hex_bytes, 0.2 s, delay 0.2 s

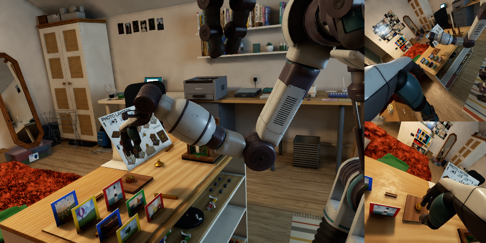R -225 383 1042, 0 100 3, -66 -2 75, 22, tips 22 37 153, 34 79 155, 9 79 154. L 95 -4 292, 0 100 0, 59 0 -81, 119, tips 22 14 152, 30 -130 154, 6 -130 154. Base. Camera 568, -2 25 97, 100 8 0

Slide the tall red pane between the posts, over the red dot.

9D781F88C817813693D01800800800800800800800800800800800800800800800000800800800800800800800800800800800800
